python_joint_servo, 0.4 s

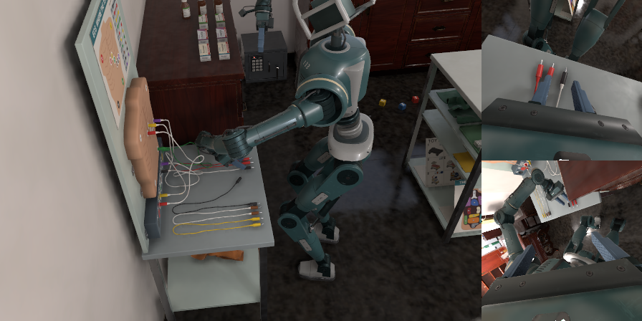R joints -25 131 52 120 -23 59 -143, 324 -88 1177, -5 60 -80, 17 -79 -59, 110. L joints 76 38 -112 81 125 -78 55, 356 171 777, -62 -30 -73, -42 91 -1, 40. Torso joints 382. Base. Camera -22 1460 2028, 21 -71 -68, -97 -24 -4
right.servo_j([-0.441, 2.291, 0.914, 2.091, -0.404, 1.037, -2.488])
right.gripper.move(0.110)
left.servo_j([1.328, 0.664, -1.954, 1.412, 2.176, -1.361, 0.963])
left.gripper.move(0.040)
torso.move(0.382)
base.move(0.000, 0.000, 0.000)

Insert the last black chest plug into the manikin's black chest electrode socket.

left.servo_j([1.326, 0.655, -1.964, 1.426, 2.157, -1.368, 0.959])
left.gripper.move(0.019)
